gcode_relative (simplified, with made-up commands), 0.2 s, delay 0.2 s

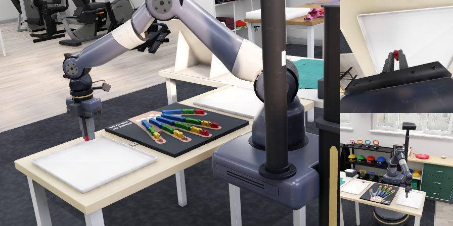R 525 341 865, 0 0 -100, -97 -25 0, 15. Base. Camera -728 968 1375, 75 -57 -32, -63 -77 -10

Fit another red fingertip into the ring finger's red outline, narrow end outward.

G91 G1 X-24.7 Y-36.1 Z0.5 A0.3 B-0.2 C10.6 S0.0
